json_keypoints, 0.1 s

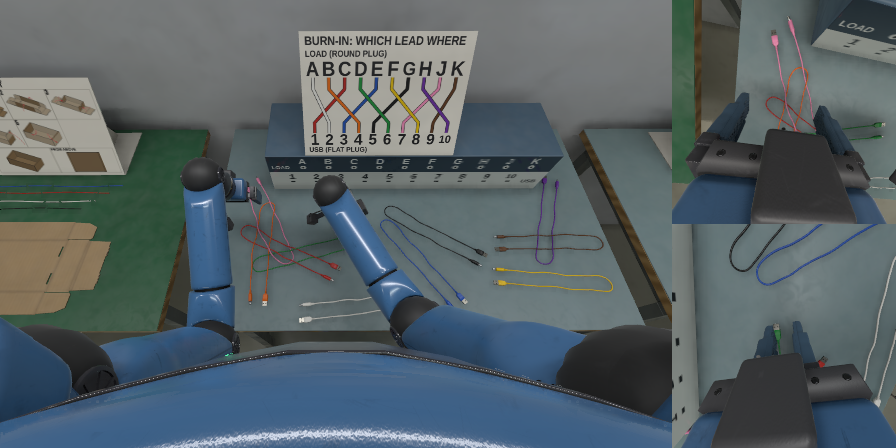R 499 -65 84, 10 -35 -93, -94 -33 2, 26. L 545 258 161, 37 -1 -93, 0 -100 1, 94. Base. Head 0 62. Camera 95 1 863, 47 0 -88, 0 -100 0
{"right": {"points": [487.3, -23.4, 195.3, 520.9, -58.0, 83.1, 477.8, -72.9, 84.1]}, "left": {"points": [500.1, 259.1, 272.1, 544.5, 201.3, 161.0, 544.6, 315.3, 160.3]}, "base": [0.0, 0.0, 0.000], "head": [0.001, 1.082]}

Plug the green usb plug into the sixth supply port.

{"right": {"points": [496.0, 0.8, 182.1, 530.9, -35.7, 70.8, 487.2, -48.8, 70.8]}, "left": {"points": [500.8, 258.6, 271.6, 545.2, 201.2, 160.3, 545.1, 315.2, 159.9]}, "base": [0.0, -0.2, 0.000], "head": [-0.001, 1.081]}
